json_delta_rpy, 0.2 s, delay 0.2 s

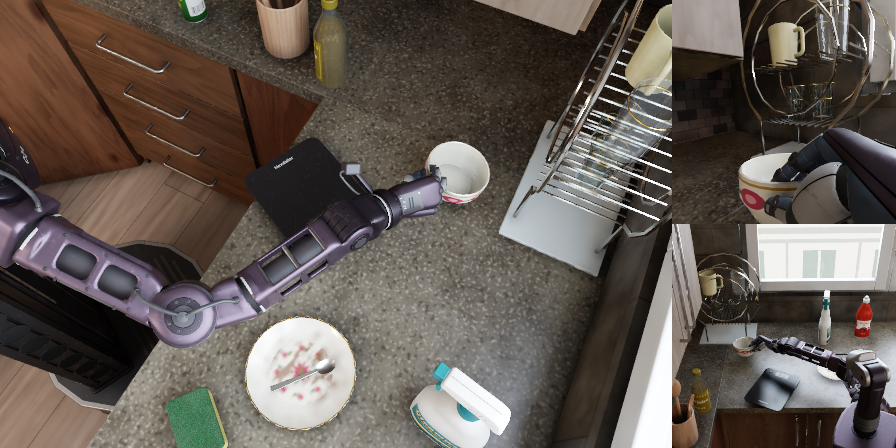R 663 -422 86, 67 44 -59, 70 -63 33, 0, tips 14 33 104, 20 46 106, 4 41 104, -8 34 50, -18 34 45. Camera 266 -720 865, 25 36 -90, 81 -58 -1

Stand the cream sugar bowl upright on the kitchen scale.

{"arm": {"position": {"x": -21.8, "y": 12.2, "z": 0.8}, "rotation": {"roll": 0.2, "pitch": -0.7, "yaw": 3.0}}}
